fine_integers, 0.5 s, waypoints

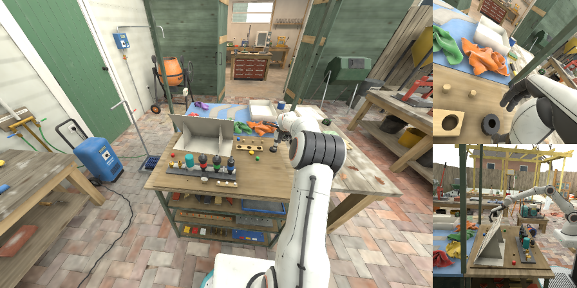R 834 -160 77, 1 0 -100, 91 -42 1, 63, tips 21 25 177, 33 108 178, 9 109 178, -14 57 94, -30 55 85. Base. Head 6 40. Camera 28 165 712, 76 9 -64, 11 -99 0
83386,-15973,7723,26410,16877,146,6261,2074,2454,17650,3347,10832,17801,886,10860,17825,-1403,5696,9397,-3018,5520,8455,0,0,0,1125,6923

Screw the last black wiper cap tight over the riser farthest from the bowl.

83597,-15253,3563,26261,16936,192,6312,2089,2460,17652,3343,10827,17804,883,10863,17821,-1404,5668,9387,-3033,5598,8424,-9,-11,-1,1119,6923
